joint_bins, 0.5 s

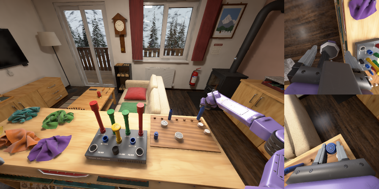R joints 106 76 65 69 57 62 23, 591 -673 205, 47 -38 -80, -63 -78 0, 31. L joints 166 94 41 110 -13 -160 137, 381 465 330, 0 0 -100, 72 -69 0, 94. Torso joints 774. Base. Camera 136 -22 711, 81 -22 -54, -26 -97 0

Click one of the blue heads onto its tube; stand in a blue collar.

147 146 126 214 91 163 153 0 128 128 128 128 128 128 128 255 128 128 128 128
